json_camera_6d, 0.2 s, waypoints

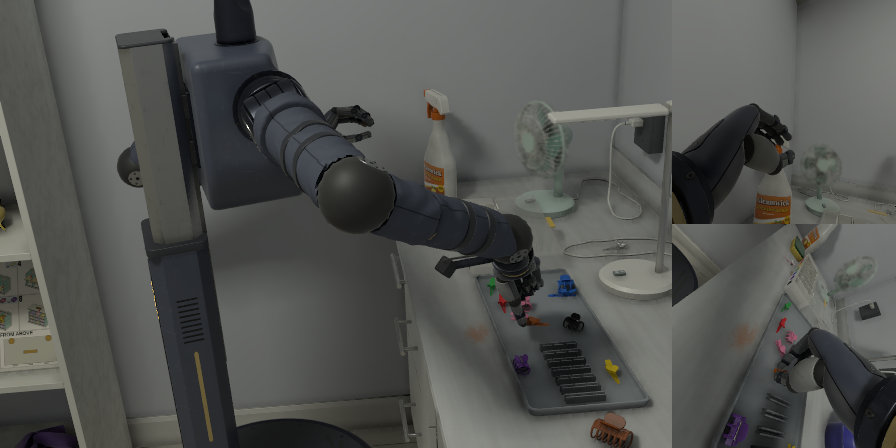R 309 154 1357, 34 87 36, 5 -40 92, 0, tips 15 37 125, 16 55 126, 6 43 68, -10 40 60, -21 39 54. L 69 -218 1820, 98 12 -13, -13 99 -9, 15, tips 15 -32 124, 21 -62 125, 4 -62 125, -13 -62 121, -28 -64 109. Base. Camera 753, -8 -92 -39
{"right": {"position": [0.309, 0.154, 1.357], "rotation": [-0.941, 0.288, 0.179, 0.052, -0.399, 0.916], "gripper": 0.000, "thumb": [0.015, 0.037, 0.125], "index": [0.016, 0.055, 0.126], "middle": [0.006, 0.043, 0.068], "ring": [-0.010, 0.040, 0.060], "little": [-0.021, 0.039, 0.054]}, "left": {"position": [0.069, -0.218, 1.820], "rotation": [-0.116, -0.110, -0.987, -0.129, 0.987, -0.095], "gripper": 0.015, "thumb": [0.015, -0.032, 0.124], "index": [0.021, -0.062, 0.125], "middle": [0.004, -0.062, 0.125], "ring": [-0.013, -0.062, 0.121], "little": [-0.028, -0.064, 0.109]}, "base": [0.000, 0.000, 0.000]}

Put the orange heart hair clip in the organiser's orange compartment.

{"right": {"position": [0.298, 0.120, 1.386], "rotation": [-0.941, 0.288, 0.179, 0.052, -0.399, 0.916], "gripper": 0.000, "thumb": [0.016, 0.048, 0.122], "index": [0.017, 0.045, 0.123], "middle": [0.006, 0.044, 0.065], "ring": [-0.010, 0.041, 0.058], "little": [-0.021, 0.040, 0.052]}, "left": {"position": [0.069, -0.217, 1.819], "rotation": [-0.116, -0.110, -0.987, -0.129, 0.987, -0.094], "gripper": 0.015, "thumb": [0.015, -0.032, 0.124], "index": [0.021, -0.062, 0.125], "middle": [0.004, -0.062, 0.125], "ring": [-0.013, -0.062, 0.122], "little": [-0.028, -0.064, 0.109]}, "base": [0.000, 0.000, -0.001]}
